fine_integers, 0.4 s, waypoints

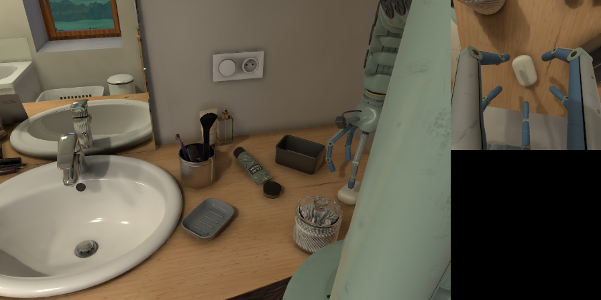R 487 -247 942, 0 0 -100, 73 -69 0, 106, tips 0 -59 192, 56 -18 191, 35 48 192, -35 48 192, -56 -18 192. Camera -141 237 1488, 81 -18 -56, -22 -98 0
48678,-24674,94175,28838,12461,38,10563,0,-5921,19167,5597,-1818,19133,3453,4753,19192,-3472,4779,19182,-5630,-1829,19150

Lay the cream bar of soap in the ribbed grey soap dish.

48568,-24744,87648,28837,12461,42,10555,0,-5903,19167,5635,-1806,19134,3436,4803,19192,-3453,4753,19181,-5675,-1802,19151
